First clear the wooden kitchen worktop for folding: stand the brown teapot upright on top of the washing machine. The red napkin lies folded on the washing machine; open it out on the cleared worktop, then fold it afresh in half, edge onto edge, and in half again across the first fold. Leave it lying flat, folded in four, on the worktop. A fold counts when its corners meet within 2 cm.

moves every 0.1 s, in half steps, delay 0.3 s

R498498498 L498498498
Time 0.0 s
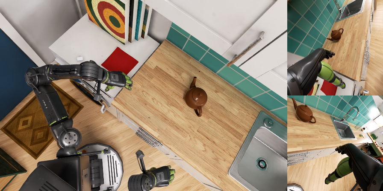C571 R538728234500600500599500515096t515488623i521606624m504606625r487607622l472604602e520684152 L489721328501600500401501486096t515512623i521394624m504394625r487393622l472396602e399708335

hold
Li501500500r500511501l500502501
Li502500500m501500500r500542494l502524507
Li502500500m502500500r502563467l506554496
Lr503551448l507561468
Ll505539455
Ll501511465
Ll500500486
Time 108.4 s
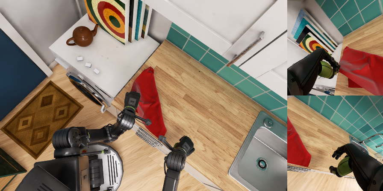C571 R567738264500600500578500562031t515524624i523570626m506570625r490540566l478539560e528700175 L514751326508594532478533408000t515463623i523457623m506457623r490457556l478458551e476783278

L568442507512522494500
L572452507512524494500e526472516
L576470509510526492500e514482514
L582486511510528492500e504492514
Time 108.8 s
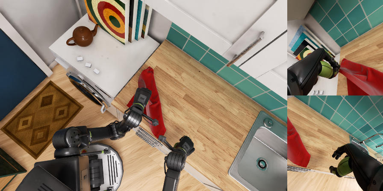C571 R567739264500600500578500562031t515524624i523570626m506570625r490540566l478539560e528700175 L528738328516591538465541416000t515463623i523457623m506457623r490457556l478458551e486775282

L586496511510530492500e488496538
L586502511508530492500e482496550
L582506513508528492500e488496536
L578506511506526492500
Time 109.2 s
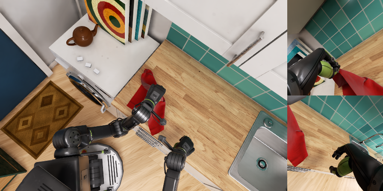C571 R567739264500600500578500562031t515524624i523570626m506570625r490540566l478539560e528700175 L547732331528587541451549428000t515463623i523457623m506457623r490457556l478458551e490771285

L560502506506522494500
L536500502504514494500
L516498500502506496500
hold
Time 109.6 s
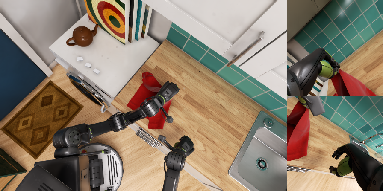C571 R567739264500600500578500562031t515524624i523570626m506570625r490540566l478539560e528700175 L566733334540583539440555442000t515463623i523457623m506458623r490457556l478458551e489769293

hold
L496498498
hold
hold
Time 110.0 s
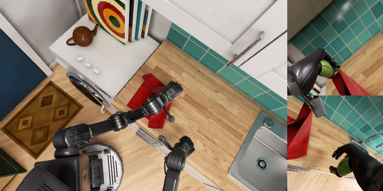C571 R567738264500600500578500562031t515524624i523570626m506570625r490540566l478539560e528700174 L569733334543582538439557446000t515463623i523457623m506458623r490457556l478458551e489768294

hold
hold
hold
hold
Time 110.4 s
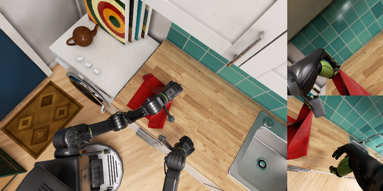C571 R567738264500600500578500562031t515524624i523570626m506570625r490540566l478539560e528700175 L569733334543582538439557446000t515463623i523457623m506457623r490457556l478458551e489768294

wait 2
Le494496516
L498496498e480490548
Le471482570
Le469476576
Le469470572
L498496498e471462568
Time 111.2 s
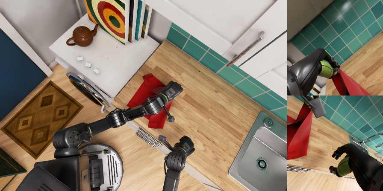C571 R567738264500600500578500562031t515524624i523570626m506570625r490540566l478539560e528700175 L569733334543582538439557446000t515463623i523457623m506457623r490457556l478458551e487768299

L498494498e470458564
Le472454560
L496496498e474450554
L496496500e476448548
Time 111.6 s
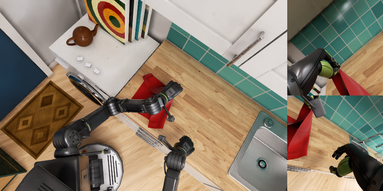C571 R567738264500600500578500562031t515524624i523570626m506570625r490540566l478539560e528700174 L570733334543582538439557446000t515463623i523457623m506457623r490457556l478458551e480761315

L498494498500500498500e478446544
L498496498e484456532
Le492478514
hold
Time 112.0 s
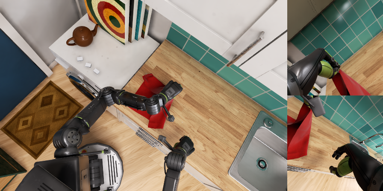C571 R567738264500600500578500562031t515524624i523570626m506570625r490540566l478539560e528700174 L569733334543582538438557446000t515463623i523457623m506457623r490457556l478458551e474750327

hold
hold
hold
hold
hold
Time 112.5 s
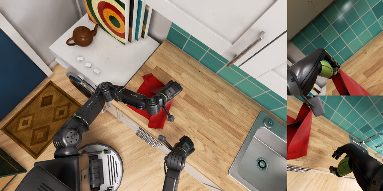C571 R567739264500600500578500562031t515524624i523570626m506570625r490540566l478539560e528700174 L569733334543582538439557446000t515463623i523457623m506457623r490457556l478458551e471744332

R498500496e500510504 L498496498
R498504496e500516504
R496512498e500518504 Le508508498
R496516498e500522504 L498494496e510510498
R498524498e500528504 Le512514498
R498528496e498532504 Le514518498
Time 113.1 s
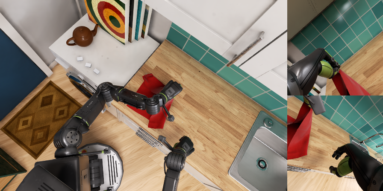C571 R567740264500600500578500562031t515524624i523570626m506570625r490540566l478539560e528702174 L569733334543582538438557446000t515463623i523457623m506457623r490457556l478458551e472745332

R498532496e498536504 Le516520498
R498534496e500540504 Le518522496
R498536498e500540504 L498494498e518520496
R498538498e500540504 Le518520496
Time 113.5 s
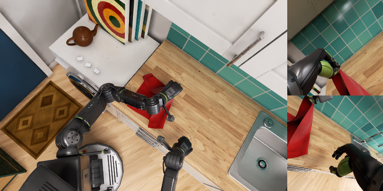C571 R567746264500600500578500562031t515524624i523570626m506570625r490540566l478539560e528707174 L569733334543582538439557446000t515463623i523457623m506457623r490457556l478458551e474748331

R498538498e500542504 Le518520496
R498534498e500540504 Le518520496
R498532496e498538504 L498498498500500500500e516518496
R498528496e500534504 Le514516496
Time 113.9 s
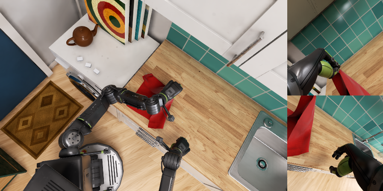C571 R567755264500600500578500562031t515524624i523570626m506570625r490540566l478539560e528716174 L569733334543582538439557446000t515463623i523457623m506457623r490457556l478458551e477753331

R498524496e500528504 Le512514494
R498518498e500520504 Le510510496
R498512498e500518506
R498504498e500510506
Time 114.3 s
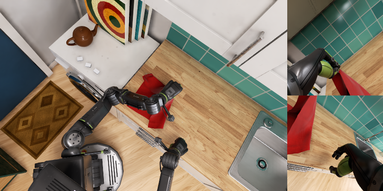C571 R567762264500600500578500562031t515524624i523570626m506570625r490540566l478539560e528724174 L569733334543582538438557446000t515463623i523457623m506457623r490457556l478458551e481757330

Re500504504
hold
hold
hold
